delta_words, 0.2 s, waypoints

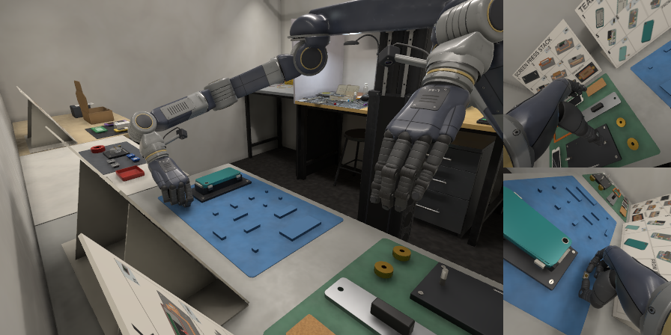R -212 389 699, 0 100 0, 71 0 -71, 6, tips 18 31 106, 18 61 108, 6 44 69, -10 40 61, -21 39 56. L 208 194 387, 0 100 0, 77 0 63, 96, tips 15 12 123, 21 -106 124, 4 -106 125, -13 -107 122, -28 -104 102. Base. Camera 386, -2 38 93, 100 5 0

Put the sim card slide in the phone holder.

R up 8 close 3t500501499i500497499m500500500r499501499l500501499 L right 0 tipaway 0 B500500500
